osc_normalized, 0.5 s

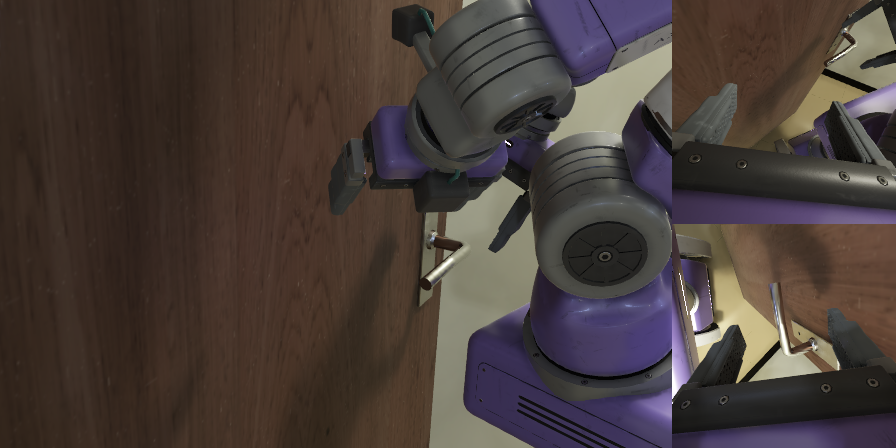R 249 67 1096, 36 20 -91, 88 23 41, 88. L 145 305 1210, 66 -36 -65, -51 -86 -4, 94. Camera -328 851 1477, 65 -65 -38, -70 -71 2

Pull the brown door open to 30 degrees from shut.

done
